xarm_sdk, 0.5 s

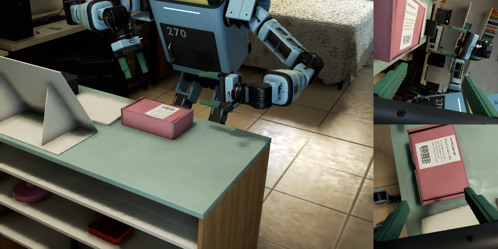R 498 17 175, 7 46 -88, 100 0 7, 90. L 472 278 162, 0 -99 -12, 0 -12 99, 90. Base. Camera 1740 934 726, -78 -44 -44, -51 86 3
right.set_servo_cartesian([497.6, 17.4, 174.6, 175.2, -27.5, 92.2])
right.set_gripper_position(697)
left.set_servo_cartesian([471.6, 278.2, 162.0, 96.7, 0.0, 0.1])
left.set_gripper_position(692)
base.move(0.0, 0.0, 0.0)

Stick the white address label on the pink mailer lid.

right.set_servo_cartesian([496.7, 14.7, 175.2, 175.5, -27.4, 92.3])
left.set_servo_cartesian([471.2, 278.7, 162.3, 96.5, 0.1, -0.2])
base.move(-0.1, 0.0, 0.0)
